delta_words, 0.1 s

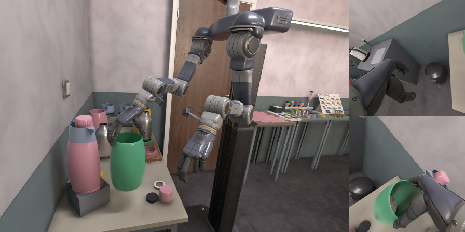R -161 316 681, 0 100 0, -82 0 -58, 96, tips 15 -18 120, 22 111 122, 4 110 123, -12 104 121, -28 102 103. L 77 345 525, 1 100 0, 58 -1 81, 58, tips 15 -10 124, 24 -84 125, 6 -84 125, -10 -40 66, -21 -39 59. Base. Camera 635, 2 29 96, 100 -8 0

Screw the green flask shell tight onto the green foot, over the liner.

R right 0t496513502i498487504m501493501r501494501l500500500 L right 0 open 1t500500500i500500500m500499500r500500500l500500500 B500500500
